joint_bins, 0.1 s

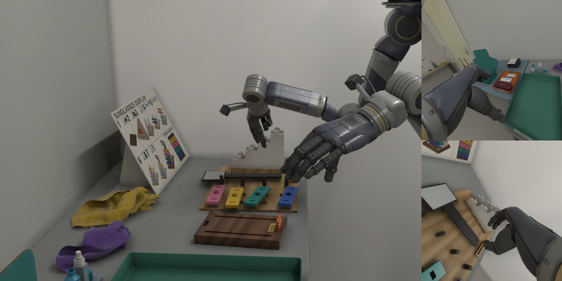R joints 16 30 -5 76 -43 -106 58, 447 -433 951, -29 -8 -95, 4 -100 7, 35, tips 15 22 124, 23 72 125, 6 72 125, -10 40 66, -21 39 60. L joints 14 17 17 117 14 -75 7, 512 351 1100, 46 -15 -87, -80 -49 -34, 96, tips 15 12 123, 21 -106 124, 4 -106 125, -13 -107 122, -28 -104 102. Torso joints 692. Base. Camera 791 1337 1438, -10 -96 -26, -99 11 -4

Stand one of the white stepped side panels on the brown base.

136 140 133 112 126 128 129 93 128 128 128 128 128 128 128 128 128 128 128 128 128 128 128 128 128 128 128 128 128 128 255 128 128 128 128 128 128 128 128 128 128 128 128 128 128 128 128 128 128 128
